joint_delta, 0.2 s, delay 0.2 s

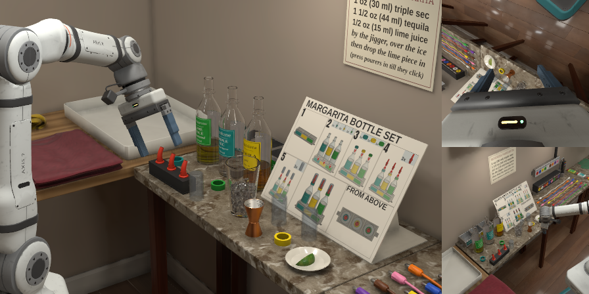R joints -44 2 107 -27 76 13, 416 206 258, 25 -37 -90, -57 69 -44, 95. Torso joints 398. Base. Camera 23 -1228 865, 33 86 -38, 93 -36 0

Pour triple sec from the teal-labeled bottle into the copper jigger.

R438512482343533361500
